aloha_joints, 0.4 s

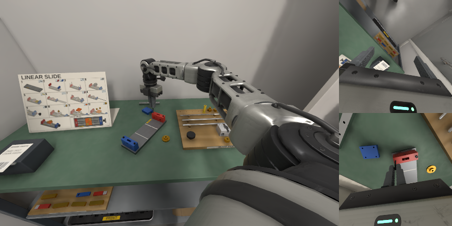R joints 94 43 -96 56 -85 88 87, 566 -359 104, -1 1 -100, -96 -28 0, 7. L joints -35 134 52 95 125 -94 38, 420 262 301, 0 0 -100, 0 100 0, 110. Torso joints 434. Base. Head -43 36. Camera 104 -60 442, 59 -55 -59, -68 -73 0
[-0.607, 2.338, 0.914, 1.665, 2.189, -1.636, 0.666, 1.00, 1.633, 0.743, -1.680, 0.983, -1.484, 1.544, 1.521, 0.06, 0.434, 0.000, 0.000, 0.000, -0.749, 0.628]

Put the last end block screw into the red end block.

[-0.607, 2.338, 0.914, 1.665, 2.189, -1.636, 0.666, 1.00, 1.614, 0.744, -1.682, 0.983, -1.488, 1.524, 1.521, 0.00, 0.434, 0.000, 0.000, 0.000, -0.749, 0.628]
